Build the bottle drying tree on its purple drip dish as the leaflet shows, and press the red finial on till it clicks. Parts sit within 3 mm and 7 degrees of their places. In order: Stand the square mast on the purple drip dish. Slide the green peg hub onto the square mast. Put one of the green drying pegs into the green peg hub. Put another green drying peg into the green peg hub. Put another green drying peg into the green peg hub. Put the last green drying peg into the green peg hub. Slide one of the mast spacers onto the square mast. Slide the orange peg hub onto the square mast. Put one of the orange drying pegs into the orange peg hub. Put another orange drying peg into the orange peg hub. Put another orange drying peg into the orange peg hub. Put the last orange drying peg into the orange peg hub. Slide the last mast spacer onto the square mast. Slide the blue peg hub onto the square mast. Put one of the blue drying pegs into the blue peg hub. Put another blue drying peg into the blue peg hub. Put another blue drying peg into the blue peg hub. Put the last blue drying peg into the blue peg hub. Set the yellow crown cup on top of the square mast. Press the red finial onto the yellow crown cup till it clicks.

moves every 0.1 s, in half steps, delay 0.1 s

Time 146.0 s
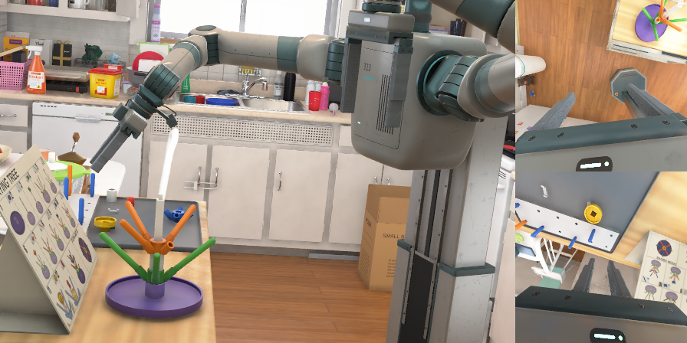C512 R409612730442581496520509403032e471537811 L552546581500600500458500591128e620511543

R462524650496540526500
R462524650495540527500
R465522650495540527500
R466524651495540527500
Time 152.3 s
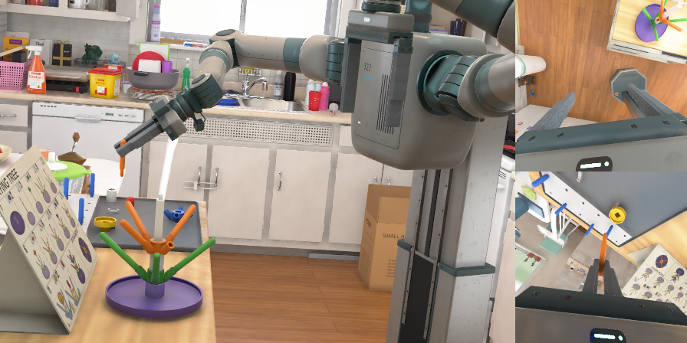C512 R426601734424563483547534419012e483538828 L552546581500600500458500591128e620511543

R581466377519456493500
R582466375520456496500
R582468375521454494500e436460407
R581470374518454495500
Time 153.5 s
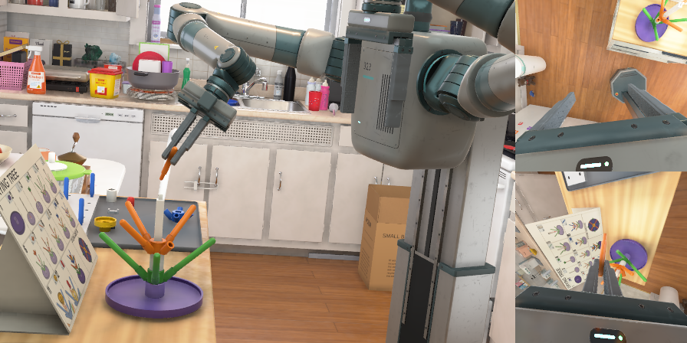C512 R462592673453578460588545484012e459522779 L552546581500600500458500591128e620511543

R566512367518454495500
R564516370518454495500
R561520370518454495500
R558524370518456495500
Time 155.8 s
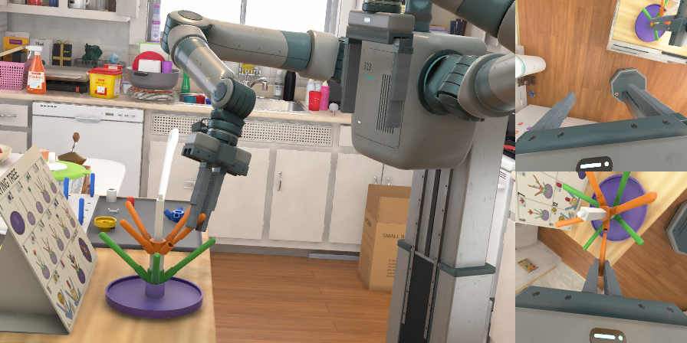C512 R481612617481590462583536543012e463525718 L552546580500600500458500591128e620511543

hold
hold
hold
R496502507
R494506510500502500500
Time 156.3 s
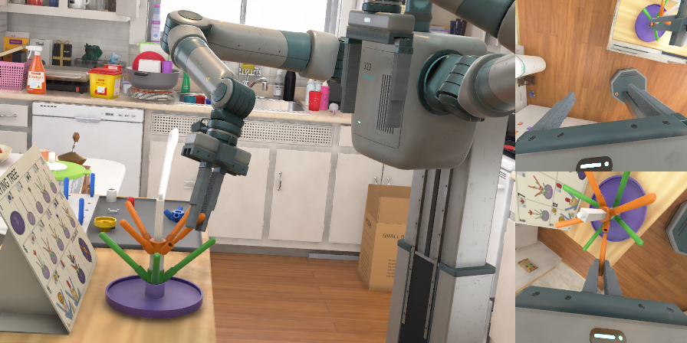C512 R481612618481590462583536543012e463525719 L552546580500600500458500591128e620511543

R491512513
R488514514
R487516515e498506506
R486518517e496502510
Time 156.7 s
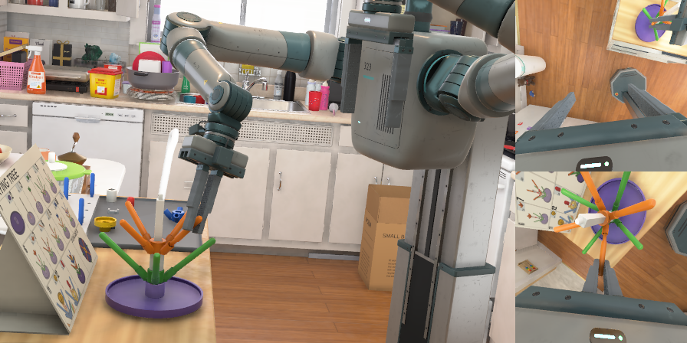C512 R479614619481591462583535543012e462526720 L552546580500600500458500591128e620511543

R486518517e496502510
R486518517e496500510
hold
R495506509
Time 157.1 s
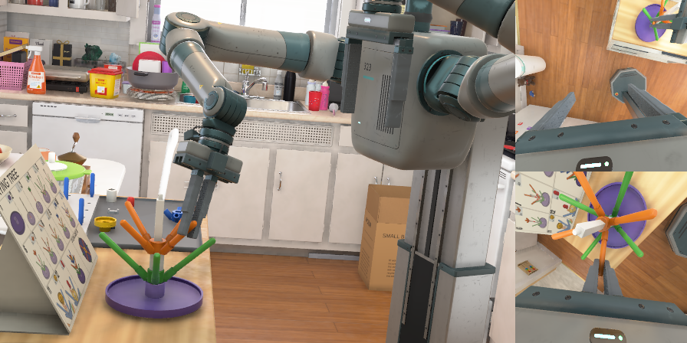C512 R476617621481590462583536543012e461526722 L552546580500600500458500591128e620511543

hold
hold
hold
hold
R500500503501500498520
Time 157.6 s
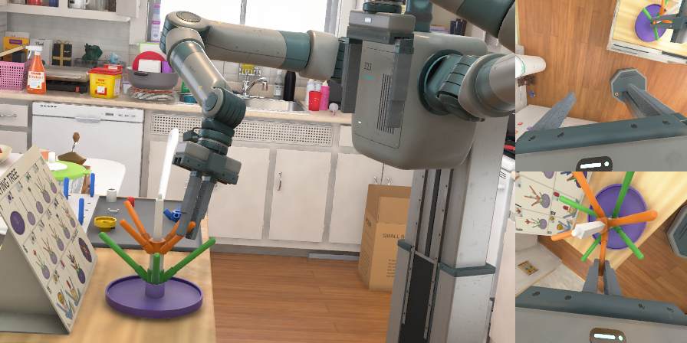C512 R476617622480590462583536543012e461526722 L552546580500600500458500591128e620511543

hold
hold
hold
hold
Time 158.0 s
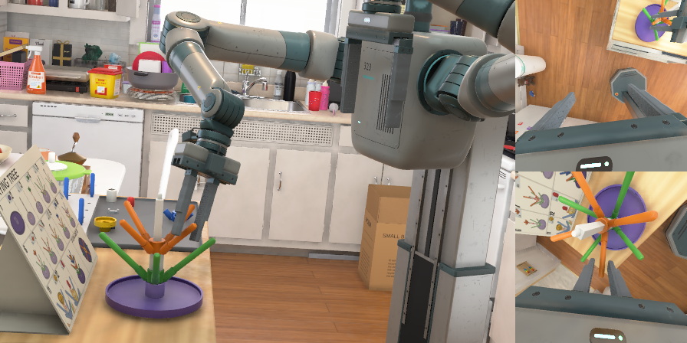C512 R476618622481591463583535543032e461526722 L552546580500600500458500591128e620511543

hold
R507476514
R511452523
R515424537
R518410553498504499513
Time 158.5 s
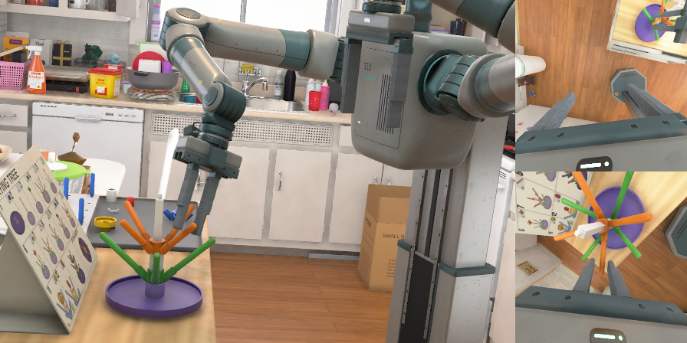C512 R477613623481591462583535543032e461524723 L552546580500600500458500591128e620511543

R508408579498512499500
R497414601497520497500
R481436622497530495500
R468458634495538493500
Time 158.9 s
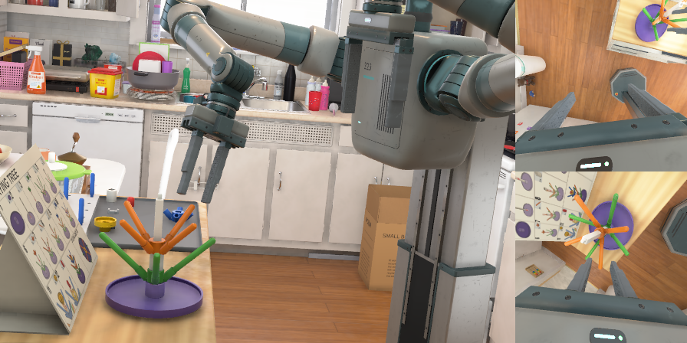C512 R478599636479590462586535537045e460514734 L552546580500600500458500591128e620511543

R458480639494546492500
R453496642494550492500
R450508639494550492500
R447516640495550493500
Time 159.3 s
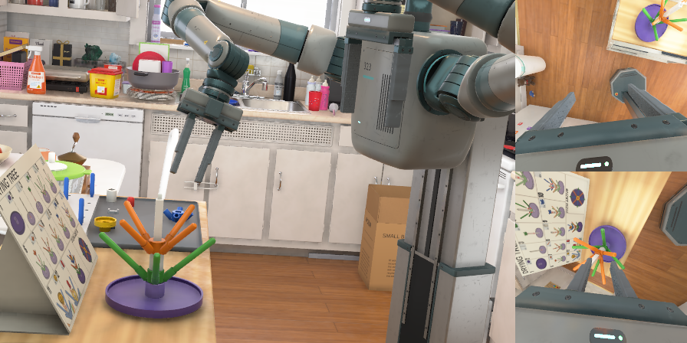C512 R471596658474590465594532512045e458512755 L552546581500600500458500591128e620511543

R448520638497550492500
R447522640497552492500e517524624
R445524638494552492500e524526627
R445526638494552492500
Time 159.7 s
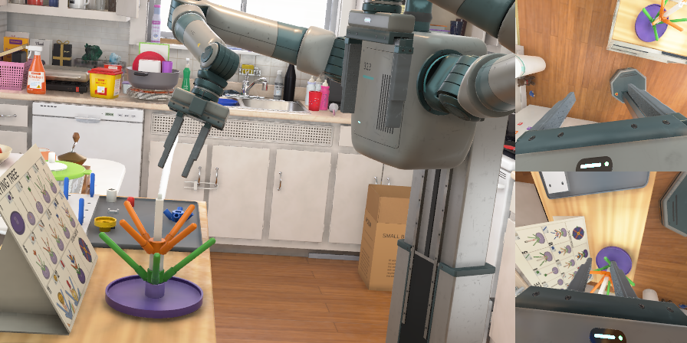C512 R462599680469590471595528484045e459516776 L552546581500600500458500591128e621511543

R445528635494550492500
R445530635494550492500
R444532634495550493500
R444532634495550493500
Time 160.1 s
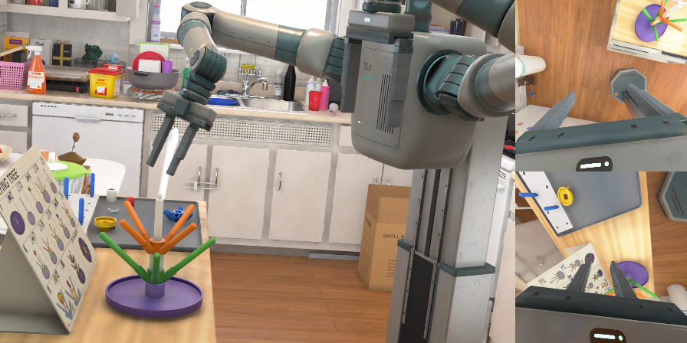C512 R452604702466591476587522457045e465521797 L552546581500600500458500591128e621511543

R445534633495550493500
R445536633495550493500
R445536633494550495500e557524584
R445536633492552493500
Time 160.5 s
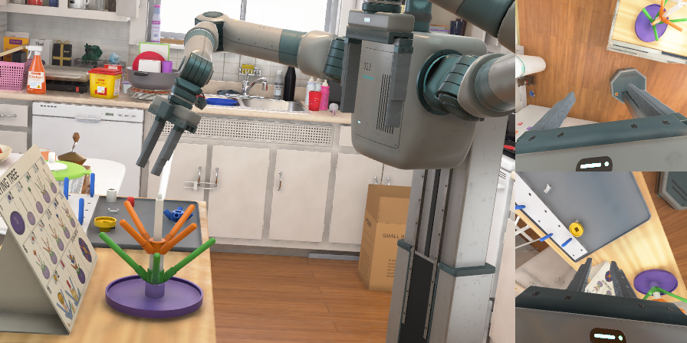C512 R441610726464592485570516430045e476528819 L552546581500600500458500591128e621511543

R448536632492552493500
R448536632494552492500
R449538634495550493500
R451538632495550493500
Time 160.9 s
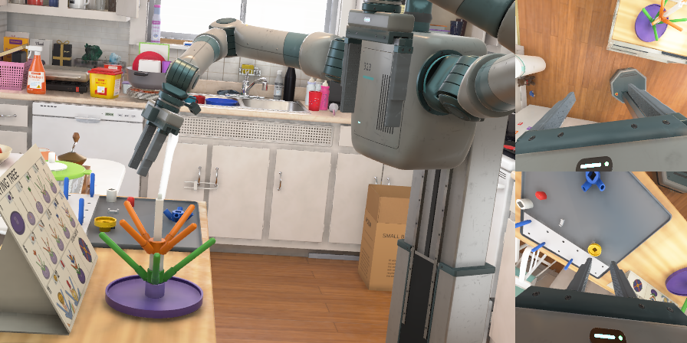C512 R432617748464593491547510413045e486532831 L552546581500600500458500591128e620511543

R451538632495550493500
R451538632495550493500
R452538634495550493500
R454540632495550493500e524508524
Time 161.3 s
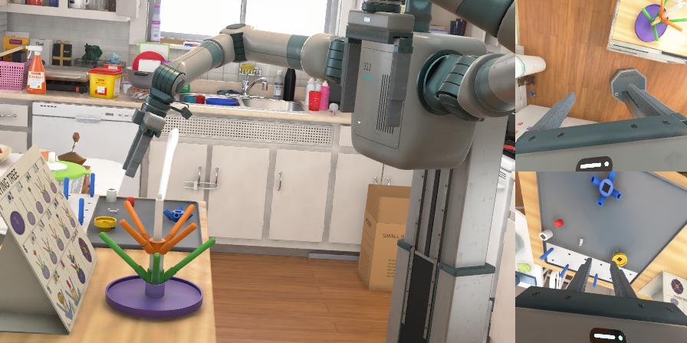C512 R425623767467594497525506403045e491534836 L552546581500600500458500591128e620511543

R455540633494550495500e518506519
R455540631494550495500e514504512
R454540632494548495500
R455540631494544495500
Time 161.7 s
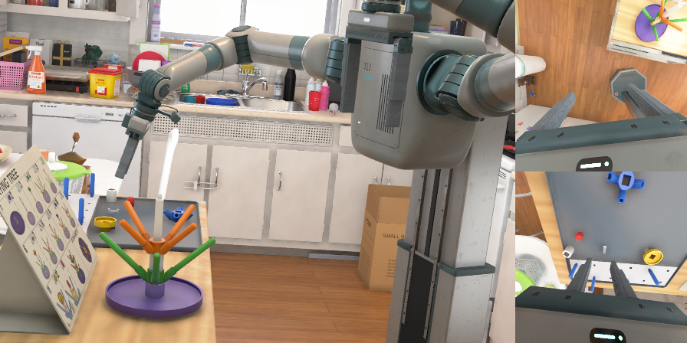C512 R416631791471596503493501400045e496536840 L552546581500600500458500591128e620511543

R458540628497536495500
R461538615497526497500
R469532593500516500500
R478524568500508500500
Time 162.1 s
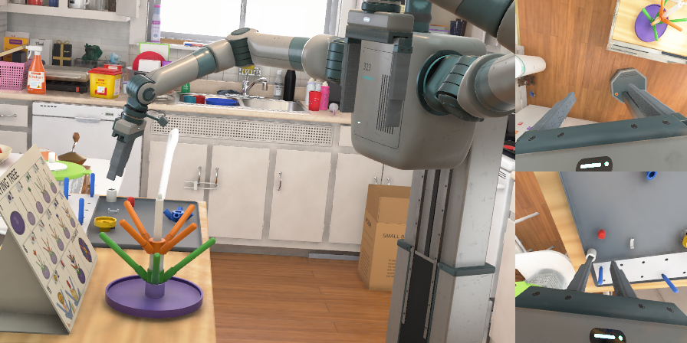C512 R409637809475597505477499403045e496538840 L552546581500600500458500591128e620511543

R487516539
R494512519
hold
hold
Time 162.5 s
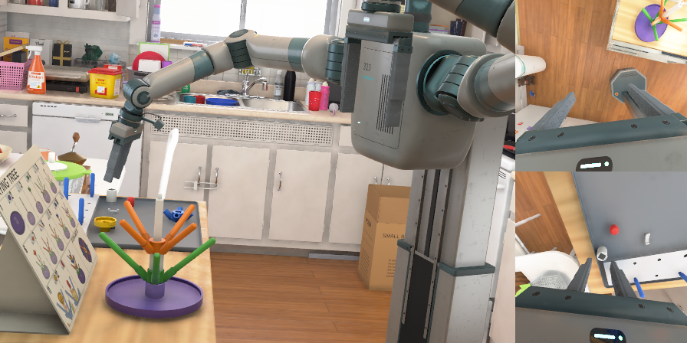C512 R407640815475597506475499403045e496539840 L552546581500600500458500591128e620511543

hold
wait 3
R505498497
hold
hold
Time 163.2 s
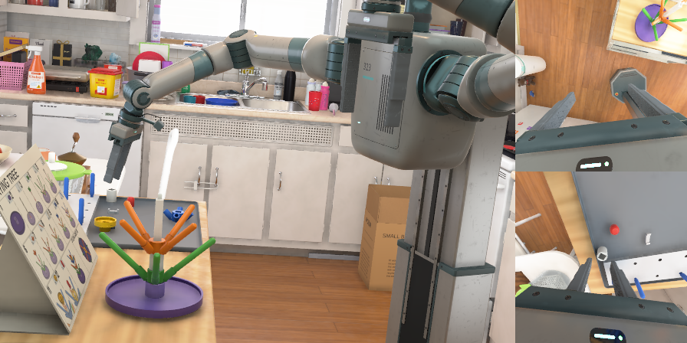C512 R407640815475597506475500403045e496539840 L552546581500600500458500591128e620511543

hold
R503518497
R503540497502500501500
R503556497e477508480
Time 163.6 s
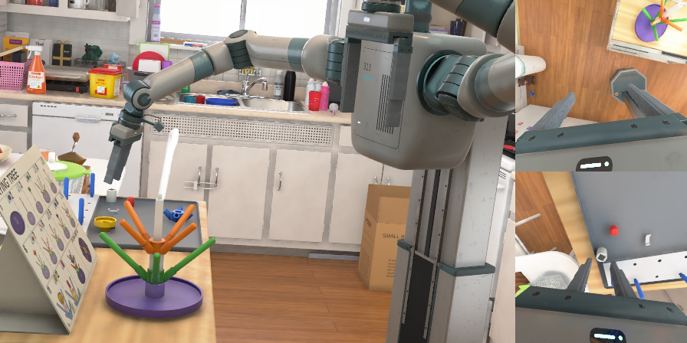C512 R407642815475597506475500403045e495539839 L552546581500600500458500591128e620511543

R503552497
R503536500
hold
hold
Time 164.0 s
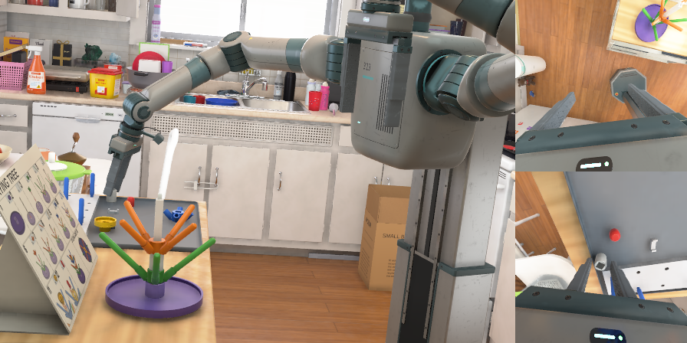C512 R407651815475597507475500403045e492541837 L552546581500600500458500591128e620511543

R503498497500500500460
R501496498500500500460
R501496498500500500461
hold
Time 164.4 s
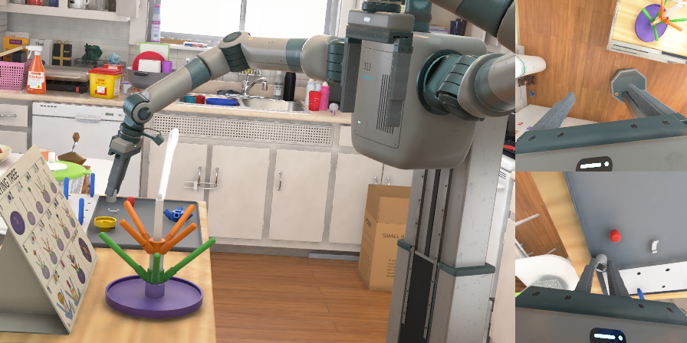C512 R407651815475597507475500403027e492541836 L552546581500600500458500591128e620511543

hold
hold
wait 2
R503480500
R504464495
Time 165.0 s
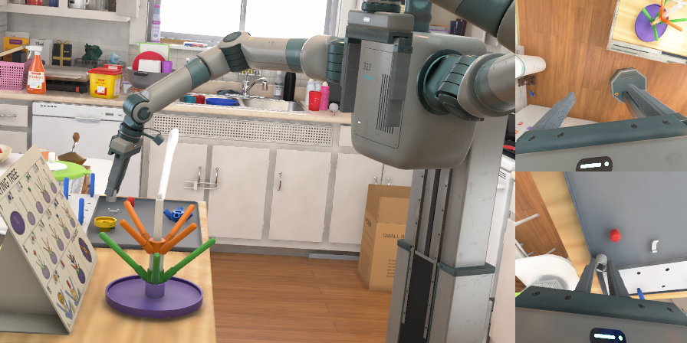C512 R407650815475597507475500403027e492541837 L552546581500600500458500591128e620511543

R511448475
R522442450
R536440417500498500500
R542440391500494500500
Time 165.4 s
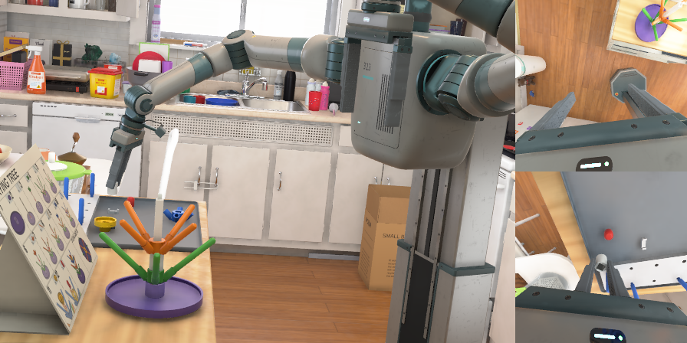C512 R409643810474596507475500403027e494539838 L552546581500600500458500591128e620511543

R548442375500488500500
R551444369498484499500e482484487
R552446368498482499500e475484480
R551448366498482499500e470482474
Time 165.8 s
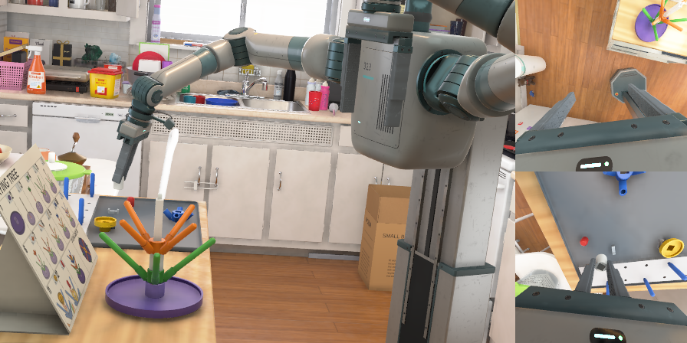C512 R416634790474596505481500402027e494537839 L552546581500600500458500591128e620511543

R551450366498482499500e465482467
R551450366498480499500e456482459
R549448365498480499500e450482451
R549448365498480499500e448478447
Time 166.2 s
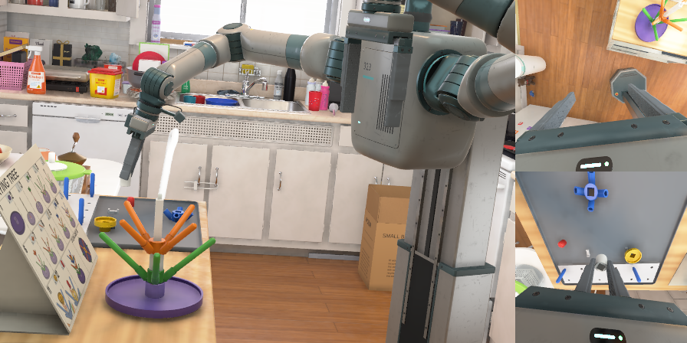C512 R424626768474596502492500400027e489534834 L552546581500600500458500591128e620511543

R548448364498480499500e442476436
R546448365498480499500e440474429
R546446365498480499500e440472423
R543446365498480499500e439468415
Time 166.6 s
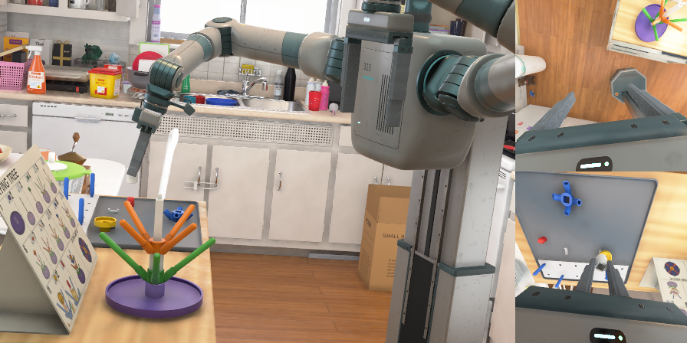C512 R432617746474597499503499400027e481530825 L552546581500600500458500591128e620511543

R543448365500482500500
R542448364500482500500
R542448364497482500500
R543450362497480500500
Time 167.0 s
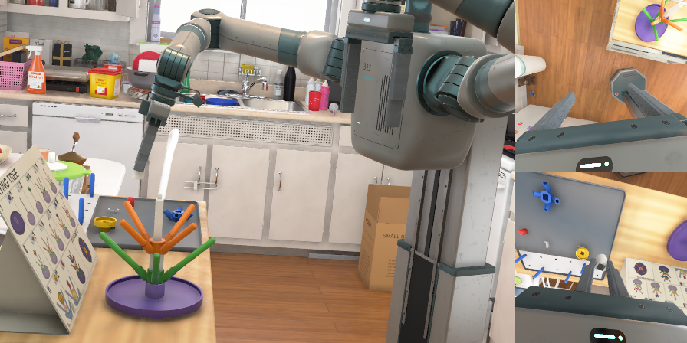C512 R438609723474597496513499401027e471525810 L552546581500600500458500591128e620511543

R543452362497480500500e453466384
R543456362498480499500e456466377
R543458362498480499500e463464372
R545462361498480499500
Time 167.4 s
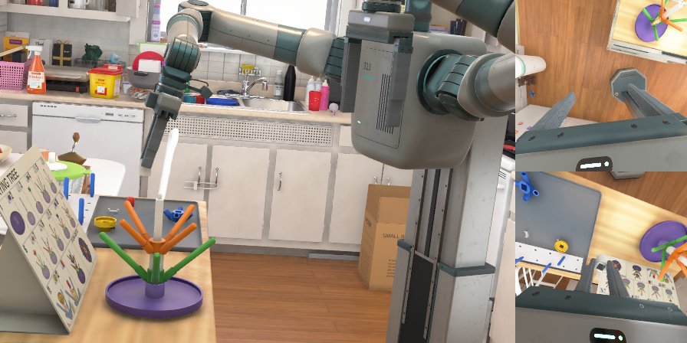C512 R445601701475597492524499403027e463520792 L552546581500600500458500591128e620511543

R545464361497480500500
R546466359497480500500
R545470361497480500500
R546472359499482502500e495482363
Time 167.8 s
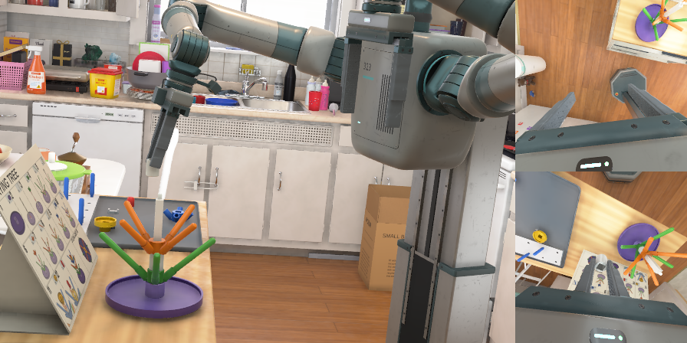C512 R453595674477597489536498407027e458515765 L552546580500600500458500591128e620511543

R546476359499484502500e502484361
R546478362499488502500e509488359
R544480368e515490367
R542484380498496499500
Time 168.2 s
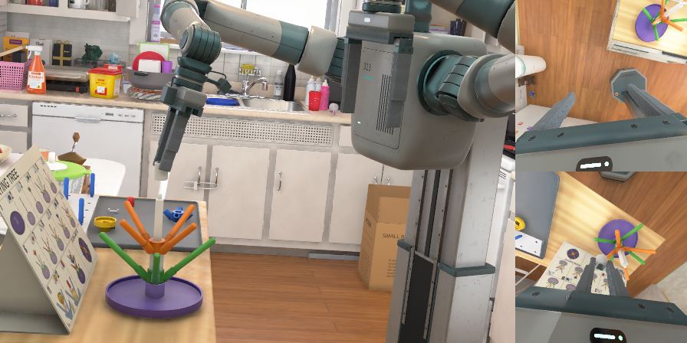C512 R461592651477597488543499410027e459512742 L552546580500600500458500591128e620511543

R532490403
R525496429
R516502461
R507504483
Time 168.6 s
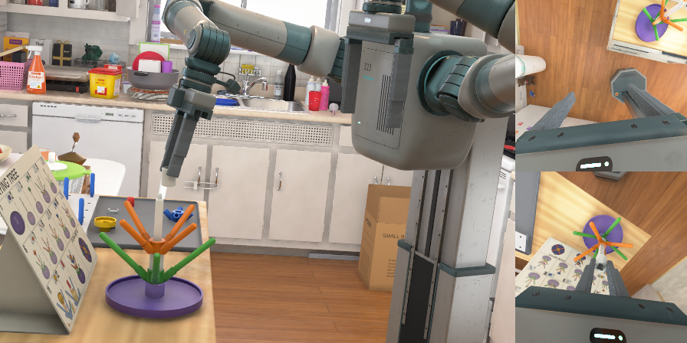C512 R465591638478597487544498410027e461512730 L552546580500600500458500591128e620511543

R503504497
hold
hold
hold
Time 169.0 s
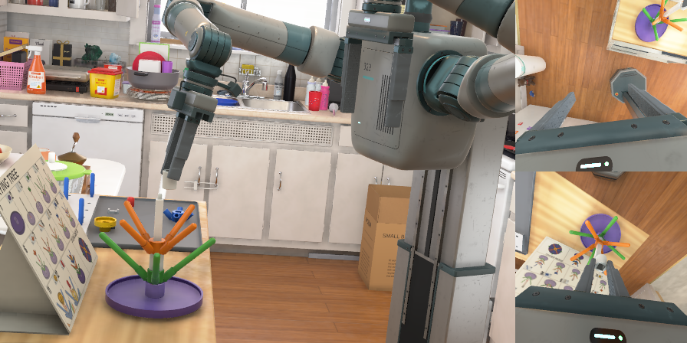C512 R465591636478597487544498410027e462513728 L552546581500600500458500591128e620511543

hold
hold
R500498506
R499498507
hold
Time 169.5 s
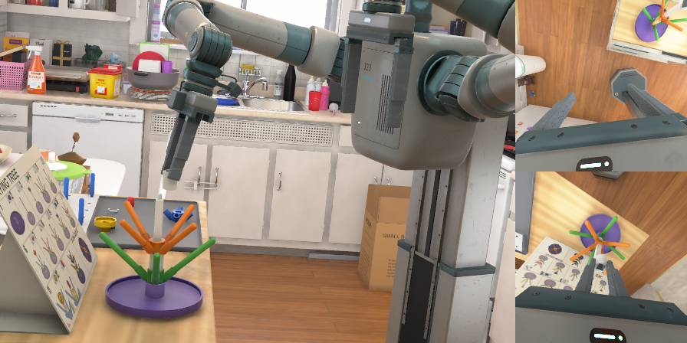C512 R465592636478597487544498410027e462513727 L552546580500600500458500591128e620511543

R500498506
hold
hold
R492504506499500502500
R481508507
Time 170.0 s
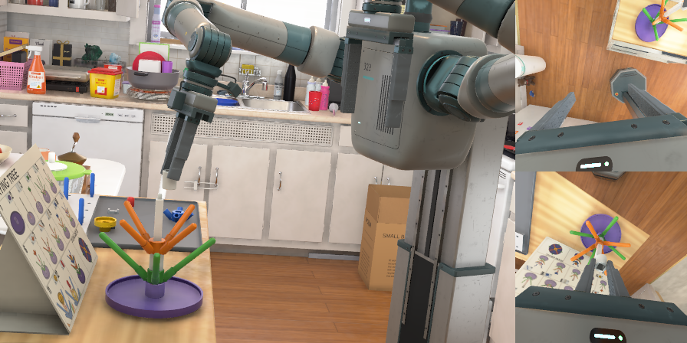C512 R465592637478597487544498410027e462513728 L552546580500600500458500591128e620511543

R474512509
R475512507
R485518505499500502500
R495522503
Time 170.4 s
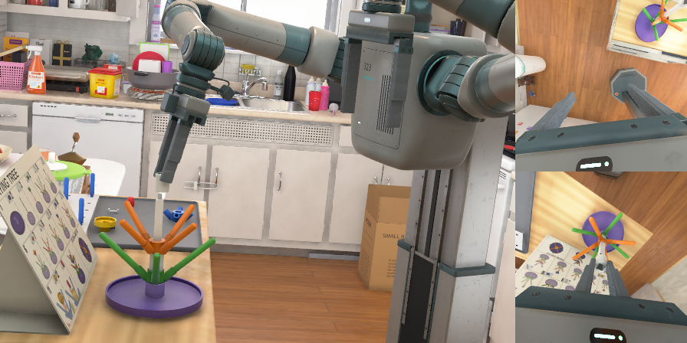C512 R461594637477596486544498410027e461514729 L552546581500600500458500591128e620511543

R500528503
R502532501
R502550501
R503568500e498542485
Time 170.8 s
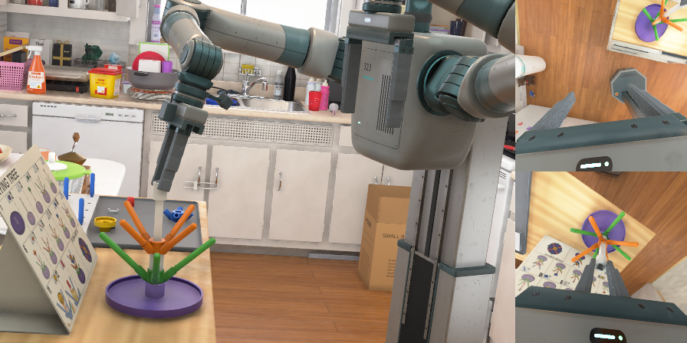C512 R461599637477596486544497410027e460517729 L552546580500600500458500591128e620511543

R503586500502500501500e500548476
R503592497e501550474
R503582500e500550482
R503562500500500500500
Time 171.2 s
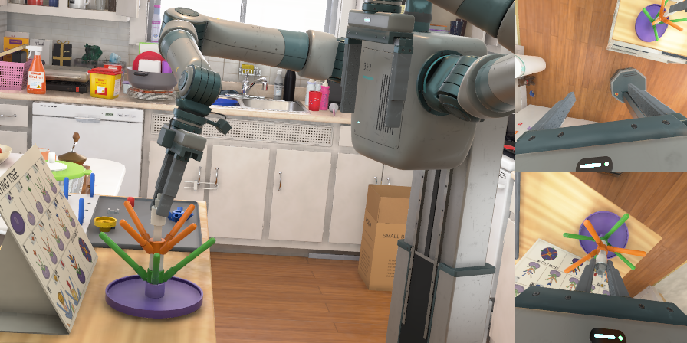C512 R461613637477596487544499410027e460524727 L552546580500600500458500591128e620511543

R503536503
hold
hold
hold
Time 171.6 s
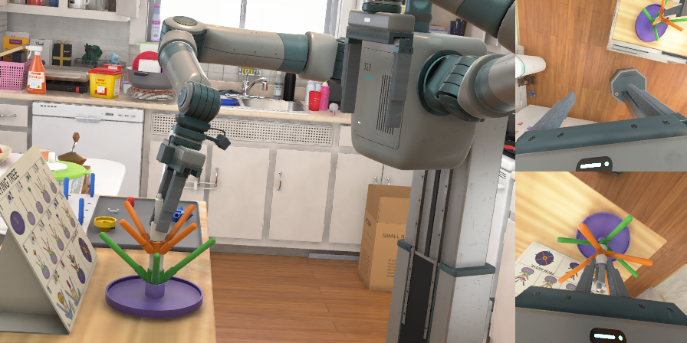C512 R461619637476596487544499410027e460529725 L552546581500600500458500591128e620511543

hold
R502500501500500500516
hold
hold
R500498503
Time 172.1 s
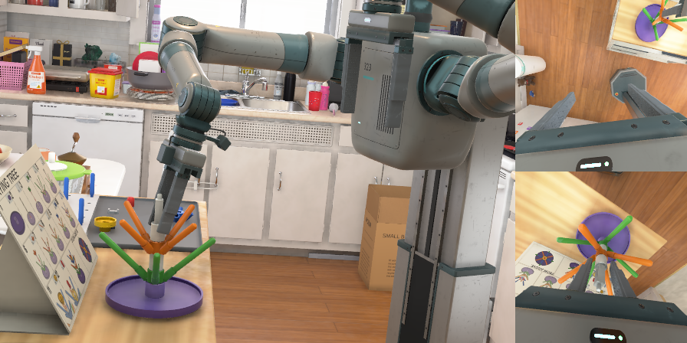C512 R461619636476596487544499410043e460529725 L552546580500600500458500591128e620511543

hold
hold
R508474507
R513448509
R521416516
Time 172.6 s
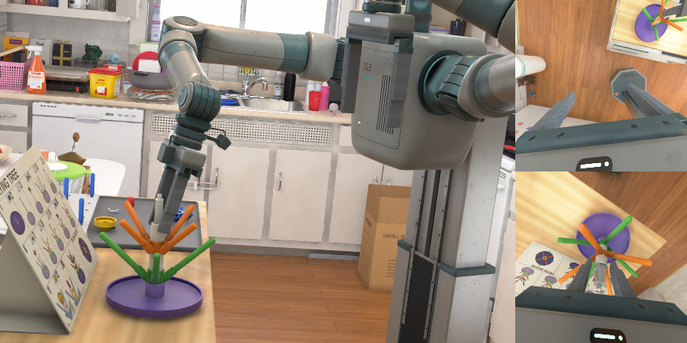C512 R461618637476596487544499410043e460529725 L552546580500600500458500591128e620511543

R527398524500500500488
R530386539501502496500
R531386556502504491500e500428548
R527406579505508486500
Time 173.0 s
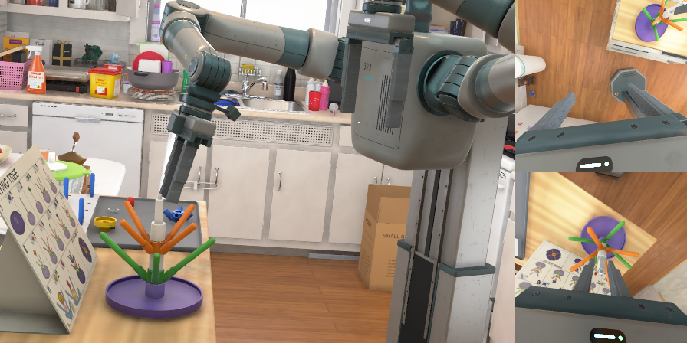C512 R465601640477596487544498410031e460520729 L552546580500600500458500591128e620511543

R521434601506510481500
R514474621505514476500
R506508636505516473500
R500538643507518471500e487536624
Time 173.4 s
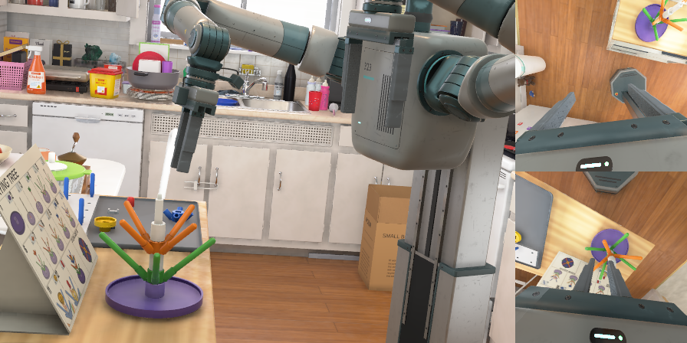C512 R469592659488599491537496407031e458513748 L552546580500600500458500591128e620511543

R497556643508518470500e492546628
R494564641508518470500e498552623
R492564639508516470500e504558623
R490560640508516470500e512552622
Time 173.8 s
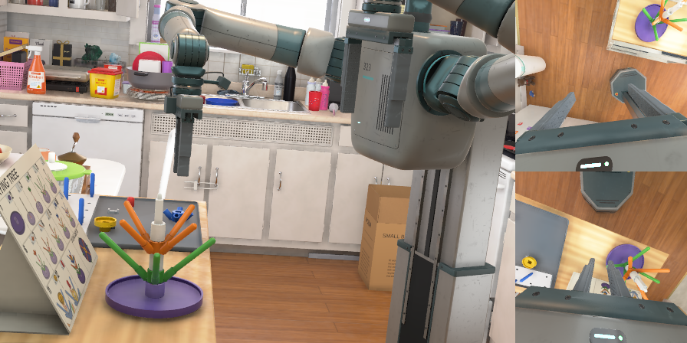C512 R467600679502600495527494404031e457519764 L552546581500600500458500591128e620511543

R490556642508516470500e520548623
R488550644508518470500e527544622
R486542644507518471500e532540613
R484536646507518471500e537536609
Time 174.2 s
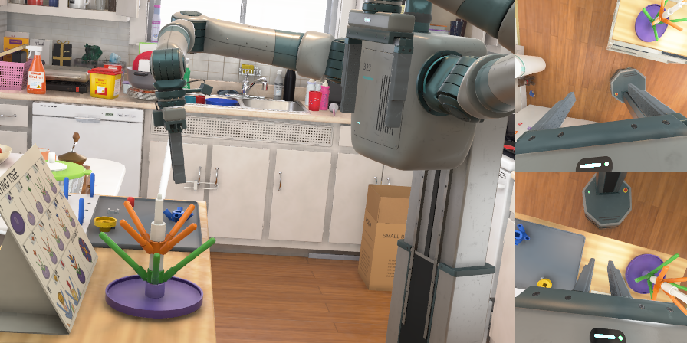C512 R465610705521598498516494401031e461528790 L552546581500600500458500591128e621511543

R483534644507518471500e539534601
R483536644508516470500e540532588
R483542641508516470500e538532575
R484548640508516473500e537534567
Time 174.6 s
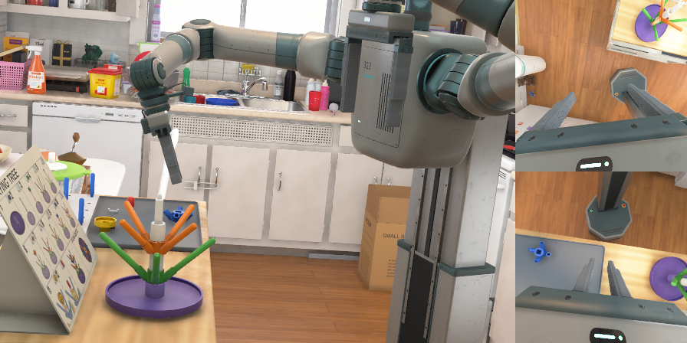C512 R462616725535594498507496400031e466532803 L552546581500600500458500591128e621511543

R484552637507516474500e535528560
R483556634506512478500
R482562633505508486500
R480564632504504493500
